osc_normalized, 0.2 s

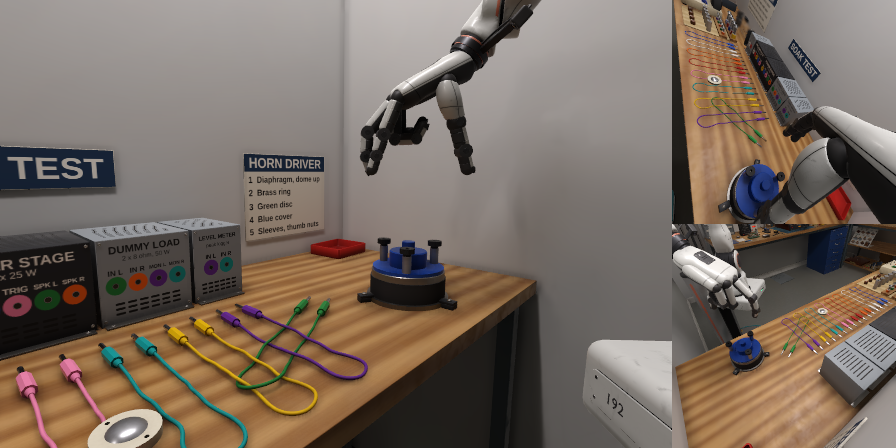R 305 -397 1050, 0 0 -100, 100 0 0, 136, tips 21 -16 175, 33 148 177, 9 149 178, -14 56 100, -31 55 89. Base. Camera 422 260 1038, 4 -99 -14, -100 -4 0

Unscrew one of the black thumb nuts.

[0.011, 0.009, 0.003, 0.002, 0.000, -0.056, -0.93, 0.001, 0.042, 0.006, -0.005, -0.063, 0.006, 0.000, -0.044, 0.000, 0.008, 0.007, -0.039, 0.000, 0.000, 0.000, 0.000, 0.000, 0.000]
